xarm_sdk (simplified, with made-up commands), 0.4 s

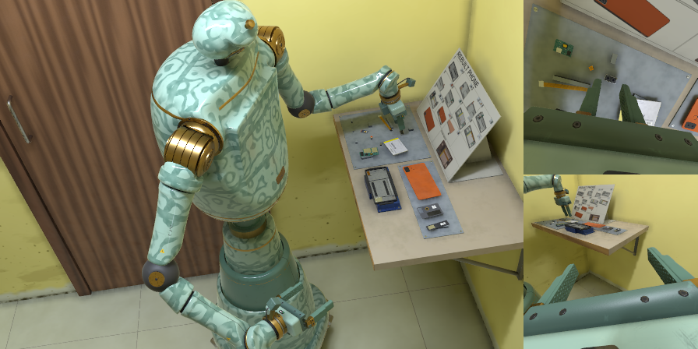R 323 -270 912, 46 88 -7, 87 -43 24, 110. L 366 537 872, 20 14 -97, 58 -81 0, 30. Base. Camera 741 -1170 2285, -36 64 -68, 92 37 -14
right.set_servo_cartesian([322.8, -269.6, 912.0, 106.4, -75.3, 136.6])
right.set_gripper_position(850)
left.set_servo_cartesian([366.4, 536.9, 871.7, -180.0, -14.4, 35.7])
left.set_gripper_position(232)
base.move(0.0, 0.0, 0.0)

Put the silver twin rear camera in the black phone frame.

right.set_servo_cartesian([322.4, -269.8, 912.0, 106.2, -75.3, 136.8])
left.set_servo_cartesian([378.3, 542.9, 849.8, -180.1, -14.6, 27.0])
base.move(-0.1, 0.0, 0.0)
